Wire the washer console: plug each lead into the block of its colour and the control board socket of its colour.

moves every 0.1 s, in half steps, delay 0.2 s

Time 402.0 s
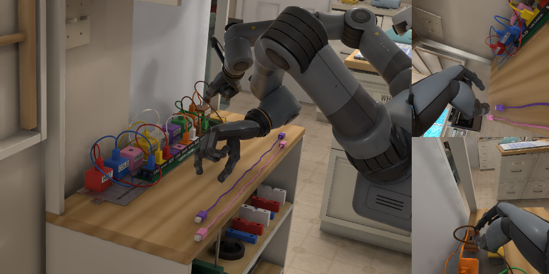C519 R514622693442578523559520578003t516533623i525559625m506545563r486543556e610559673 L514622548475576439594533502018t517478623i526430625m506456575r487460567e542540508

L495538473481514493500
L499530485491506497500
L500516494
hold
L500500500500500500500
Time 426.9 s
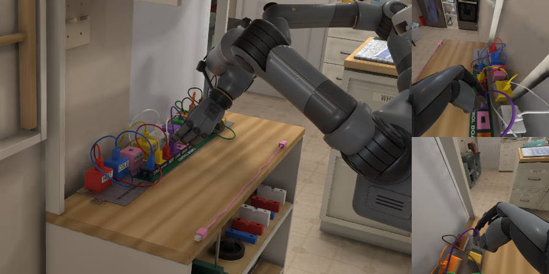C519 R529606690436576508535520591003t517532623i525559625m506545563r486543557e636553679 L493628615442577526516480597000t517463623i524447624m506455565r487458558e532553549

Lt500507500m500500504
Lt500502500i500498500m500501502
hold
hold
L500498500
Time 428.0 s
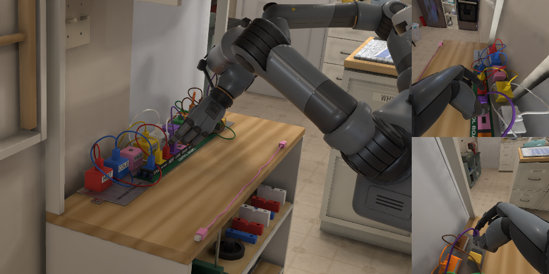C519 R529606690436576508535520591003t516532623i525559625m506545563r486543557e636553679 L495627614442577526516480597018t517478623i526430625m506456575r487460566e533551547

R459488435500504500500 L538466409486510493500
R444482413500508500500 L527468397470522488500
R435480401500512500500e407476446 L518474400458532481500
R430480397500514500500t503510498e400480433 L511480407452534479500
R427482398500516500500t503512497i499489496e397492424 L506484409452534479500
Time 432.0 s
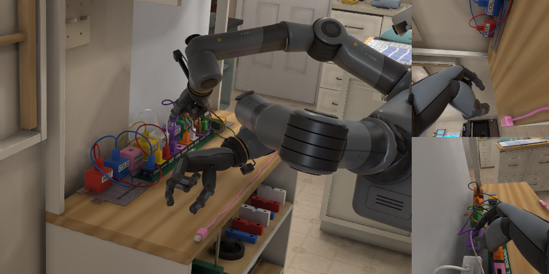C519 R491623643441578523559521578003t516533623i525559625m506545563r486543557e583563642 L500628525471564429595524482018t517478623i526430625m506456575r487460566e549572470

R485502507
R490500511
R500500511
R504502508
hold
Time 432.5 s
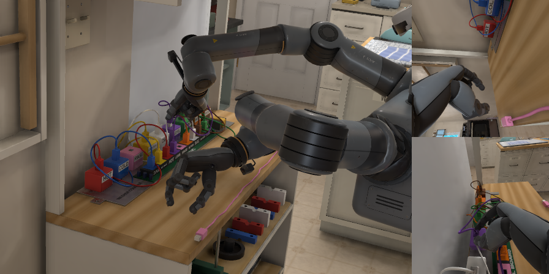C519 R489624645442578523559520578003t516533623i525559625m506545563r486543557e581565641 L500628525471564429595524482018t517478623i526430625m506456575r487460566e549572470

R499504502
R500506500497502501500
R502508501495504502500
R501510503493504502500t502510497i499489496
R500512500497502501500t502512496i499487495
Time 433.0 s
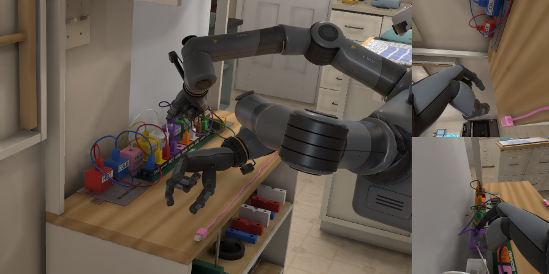C519 R489625645442578523559522577003t516533623i525559625m506545563r486543557e581565642 L500628525471564429595524482018t517478623i526430625m506456575r487460566e549572470

R497512497503502499500t503514496i499485495
R496512499500504500500t503516495i499484494
R499510502492502504500t503518494i498482493
R502508501495500502500t504521493i498480491
R503504499501500498500
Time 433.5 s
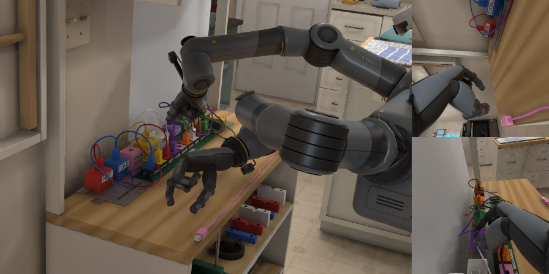C519 R489626645442578523562524575002t515533623i524558625m506545563r486543556e581567641 L500628524471564429595524482018t517478623i526430625m506456575r487460566e549572470

R499504497503500499500
R499504497
hold
hold
R501498498505496498500
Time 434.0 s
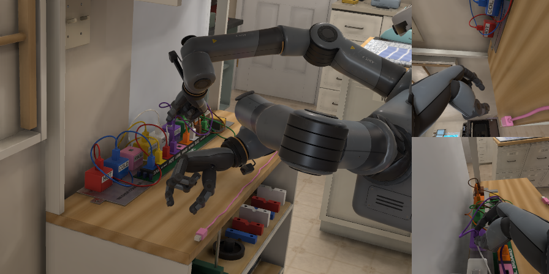C519 R489626645442578522561524575001t514533623i524558625m506545563r486543556e581566642 L500628525471564429595524482018t517478623i526430625m506456575r487460566e549572470

R501492498508492496500
R501490498
R500486500
R497486501501500503500
R494490504
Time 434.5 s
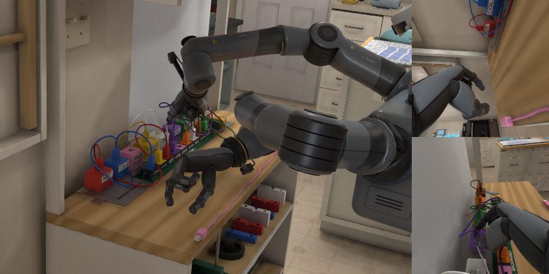C519 R489625645443579523559521578001t514533623i524558625m506545563r486543557e581566642 L499628525471564429595524482018t517478623i526430625m506456575r487460566e549572470

R485500512t505515496i499486495
R479504518t504509498i499491497
R476502521
R476500519
R485500512t504513496i499487495
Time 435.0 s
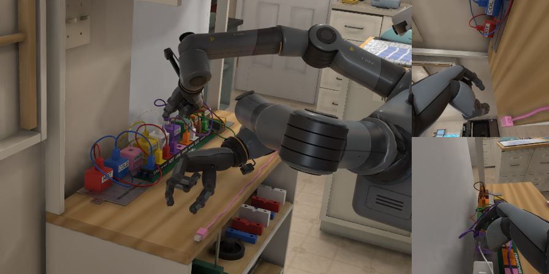C519 R485624648442578523559521578002t514533623i525558625m506545563r486543557e580567640 L500628525471564429595524482018t517478623i526430625m506456575r487460566e549572470

R495498502t504511497i499489496
R508492490
R517488481
R528488476
R531494473
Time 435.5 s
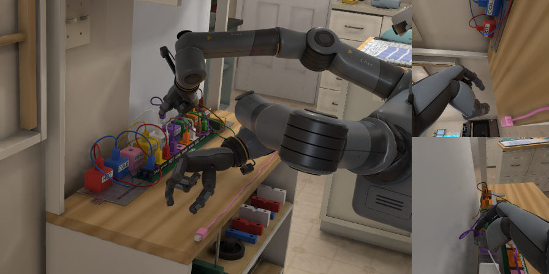C519 R484623649442578523559521578002t514533623i525558625m506545563r486543557e579569639 L500628525471564429595524482018t517478623i526430625m506456575r487460566e549572470

R529502478
R525508483
R515508493
R505504498
R500500500
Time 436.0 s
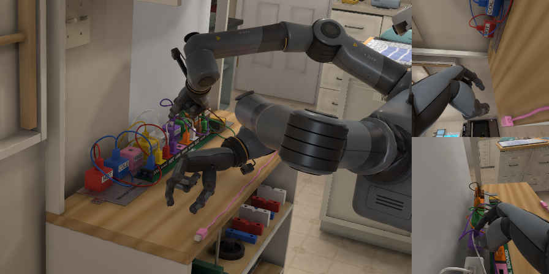C519 R491622643442578523559521578002t514533623i525558625m506545563r486543557e582564642 L500628525471564429595524482018t517478623i526430625m506456575r487460566e549572470

hold
R500500500500502500500
R497504501495510502500
R493508502492516506500
R485508501494512504500
R478502501497506503500
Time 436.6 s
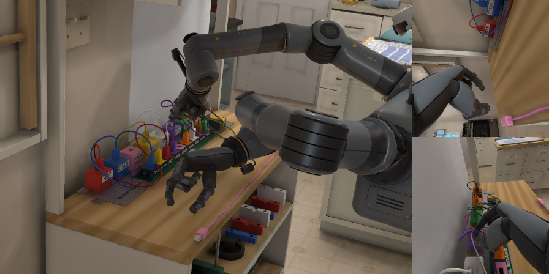C519 R490623643442578524563524573002t514533623i525558625m506545563r486543557e581565641 L500628525471564429595524482018t517478623i526430625m506456575r487460566e549572470

R475500500
R470500500
R468500500
R472500501
R481500500t504511497i499488496
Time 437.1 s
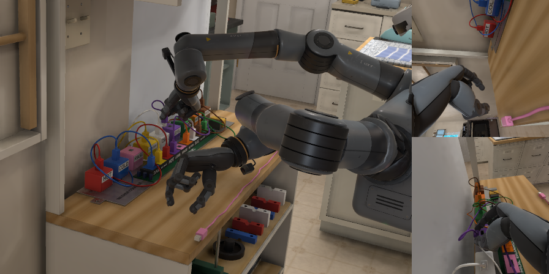C519 R484624643442578525565526571002t514533623i525558625m506545563r486543557e578570636 L500628525471564429595524482018t517478623i526430625m506456575r487460566e549572470

R490502499
R497502501t504510497i499489496
R503500503
R518496502
R533494503t503511497
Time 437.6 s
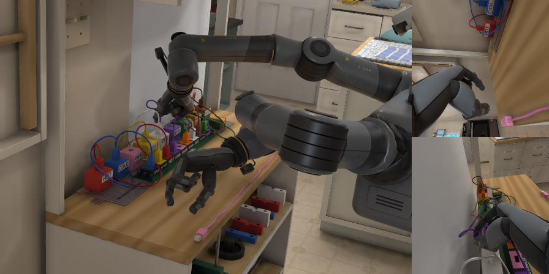C519 R480624644442578525565526571002t514533623i524558625m506545563r486543557e576574631 L500628525471564429595524482018t517478623i526430625m506456575r487460566e549572470

R542496502
R539500499t503513496i499488495
R527500497t504515496i499486495
R516500497t504513497i499488496
R509500499t504511497i499490496
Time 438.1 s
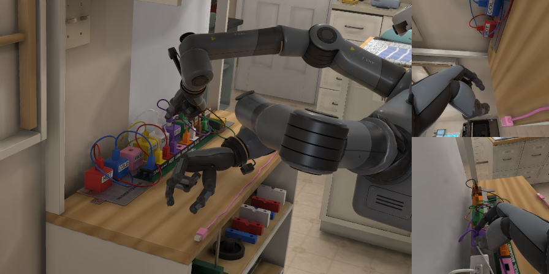C519 R489623644441577525565526571002t514533623i524558625m506545563r486543557e581566641 L500628525471564429595524482018t517478623i526430625m506456575r487460566e549572470

hold
Ri499489496
R500500500
hold
R497502508503496499500
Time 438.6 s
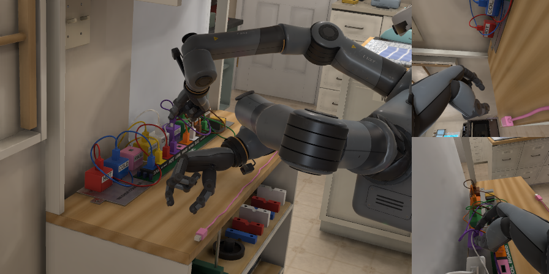C519 R490623643442577525565526571002t514533623i525559625m506545563r486543557e581565641 L500628525471564429595524482018t517478623i526430625m506456575r487460566e549572470

R493502514504494499500
R490502518502494501500
R490500518
R495500513
R499500502
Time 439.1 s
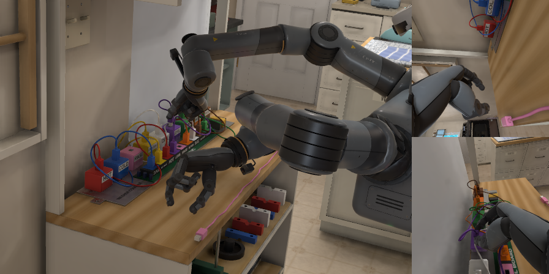C519 R489624646441577524562525574002t514533623i525559625m506545563r486543557e581566642 L500628525471564429595524482018t517478623i526430625m506456575r487460566e549572470

R503500492502500501500
R504500489
R503502491
R501504496
R500506500
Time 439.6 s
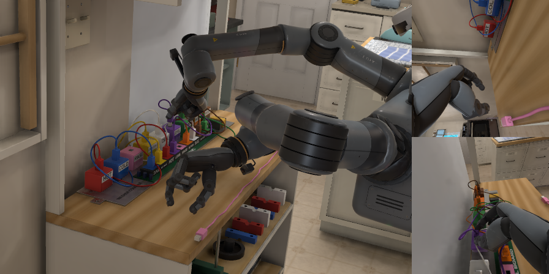C519 R489624646441577524562525574002t514533623i525559625m506545563r486543557e581566642 L500628525471564429595524482018t517478623i526430625m506456575r487460566e549572470

R501506503497502501500
R501506503495502502500
R501508503493504502500
R498510499497504501500t503513496i499487495
R497510497503504499500t504515496i499485494
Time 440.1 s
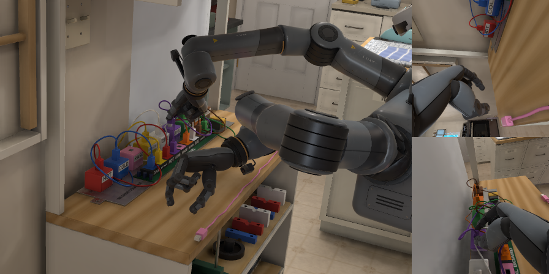C519 R489625646440577523563528572002t515533623i525559625m506545563r486543557e582566643 L500628525471564429595524482018t517478623i526430625m506456575r487460566e549572470

R499510497498502499500t504517495i499483493
R499510502490502503500t504519494i499481492
R499506502495500502500t504521493i498480491
R501504498503498499500i498479490
Rt505521492
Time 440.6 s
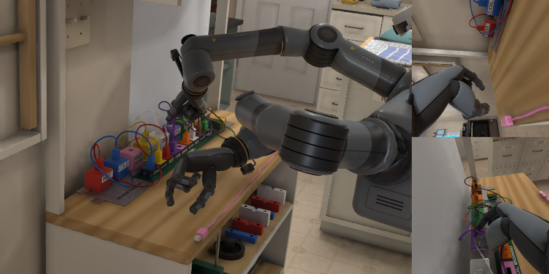C519 R489626646440577522565530570001t514534623i524558625m506545563r486543556e581567643 L500628525471564429595524482018t517478623i526430625m506456575r487460566e549572470

R499504497i498479491
hold
hold
R500502500t505519494i498482492m500500501r500500501
Rt504510497i499491496m500499505r500499504
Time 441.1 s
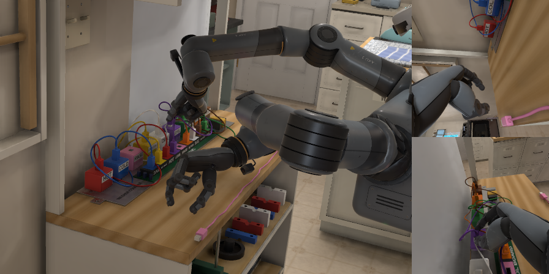C519 R489626646441577523564528571001t513534623i524557625m506545563r486543556e581567643 L500628525471564429595524482018t517478623i526430625m506456575r487460566e549572470

R499500497503498499500t504499500i500502499m500497508r500497507
R499496497505494498500t504495500i501506500m500500507r500499506
R501492498508492496500i500506500m500500506r500500507
R501486498508492496500t502496500i500505500m500501505r500500507
R500484500507492498500t500499500i500501500r500500506
R500484500505492498500
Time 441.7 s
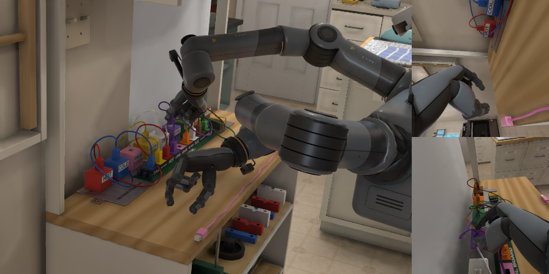C519 R489624645442578523562524575008t517529623i525564625m506544573r487540565e581566642 L500628525471564429595524482018t517478623i526430625m506456575r487460566e549572470

Rr500500499
Rr500500498
Rr500500498
hold
Rt500501500i500498500r500500499
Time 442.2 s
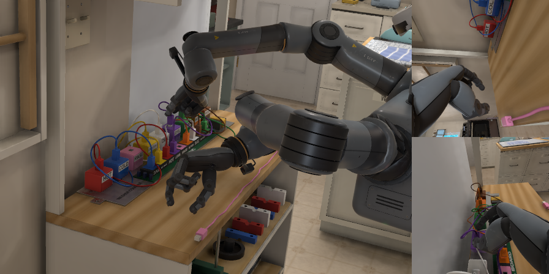C519 R489622645442578523559521578009t517529623i525564625m506544575r487540568e582565642 L500628525471564429595524482018t517478623i526430625m506456575r487460566e549572470

R502498501t500504500i500496500
R501498503i500496500
Rt500503500i500495500
Rt500503500i500495500
Rt500503500
Rt500503500
Rt500499500
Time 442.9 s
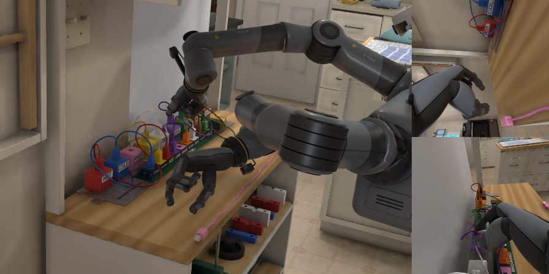C519 R489622646442578523559521578002t517533623i524558625m506544575r487540567e582564642 L500628525471564429595524482018t517478623i526430625m506456575r487460566e549572470

Rt500505499i499493498m500500499r500500499
Rt500501500i500499500m500500499r500499500
Rt500504499i500496498r500499500
R500500500t500506499i499494498m500500498r500500498
R499502502t500507498i499493497m500500497r500500497
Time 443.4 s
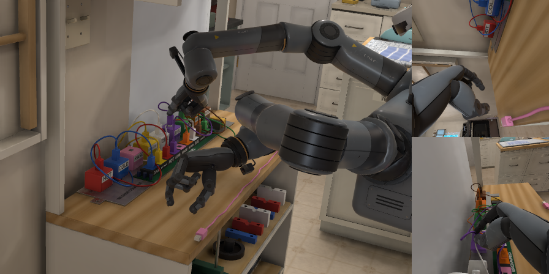C519 R489622646442578523559521578000t517536623i524553624m506544574r487540566e582564642 L500628525471564429595524482018t517478623i526430625m506456575r487460566e549572470

R499504502t501504499i500496499m500500497r500500497
Ri500496499m500500497r500501498
R500506500r500501498
R500510500
R500516500t501505499m500500499
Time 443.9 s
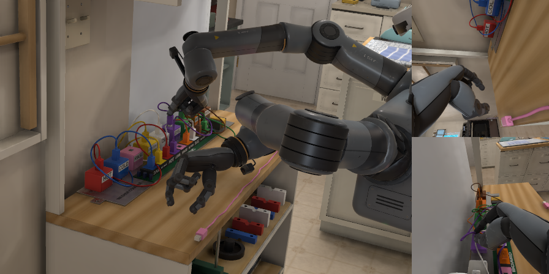C519 R489622646441578523559521578000t517537623i524552624m506544571r487540563e582565642 L500628525471564429595524482018t517478623i526430625m506456575r487460566e549572470

R497520501501500498500m500500498r500501498
R496524501t500505499m500500497
R497528503t500504499i500498499m500500498
R496526505t500503499i500499500
R498528506t500502499i500500501m500500501r500499501
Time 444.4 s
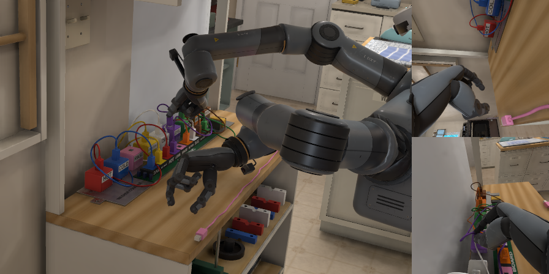C519 R489624646441577524559521578000t517537623i524551624m506544567r487542560e581566642 L500627524471564429595524482018t517478623i526430625m506456575r487460566e549572470

R499530504m500500502
R498530499t501503500i500502501m500500503r500499502
R497528497r500500502
R493528495t501504500m500500502
R491526495m500500502r500500502
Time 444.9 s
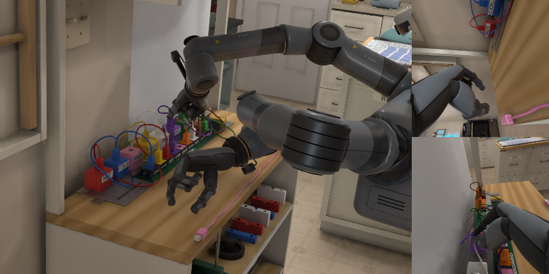C519 R489624646440576525559521578000t516534624i524548623m506544569r487541562e582565642 L500627524470564429595524482018t517478623i526430625m506456575r487460566e549572470

R492516497
R494504500
R496502501m500500501
Rr500500501
hold
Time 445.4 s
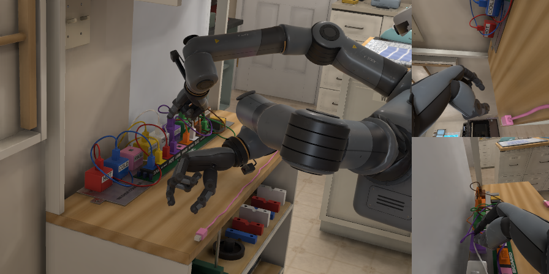C519 R489624646441577524559521578000t516536624i524551624m506544572r487541564e582565642 L500627525470564429595524482018t517478623i526430625m506456575r487460566e549572470

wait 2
Rt500498500i500504501m500500501
Rt500491500i501512501m500500502r500500501
R497504501t500487500i501516500m500500502r500500502
Rt500488500i501514500
Rm500500501
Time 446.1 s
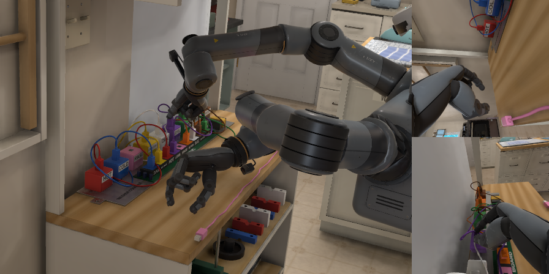C519 R489624646442578524559520578000t517534624i524557625m506544573r487541565e582566642 L500628525471564429595524482018t517478623i526430625m506456575r487460566e549572470

Ri500503500
hold
hold
hold
hold
hold
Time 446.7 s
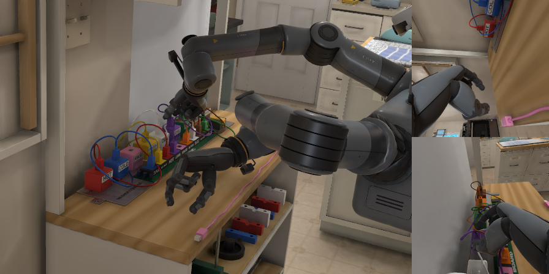C519 R489624646442578524559520578018t516522624i526570625m506544575r487541567e581566642 L500628525471564429595524482018t517478623i526430625m506456575r487460566e549572470

R502498501
R503494499
R505490498
R517480495
R534470493
R561460496501498498500
R580456501503494492500
